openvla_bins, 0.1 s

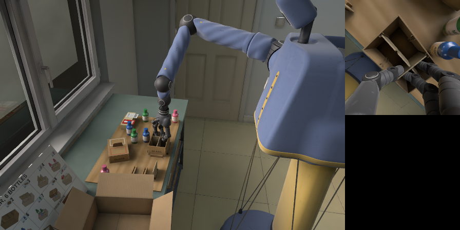R -56 138 1672, -4 85 53, -59 -45 67, 14, tips 0 -8 175, 15 46 178, -15 11 177. Base. Camera 1060, 1 -86 -52

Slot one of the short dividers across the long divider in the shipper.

128 127 127 128 128 128 26 128 128 128 128 128 128 128 127 128 128 128 128
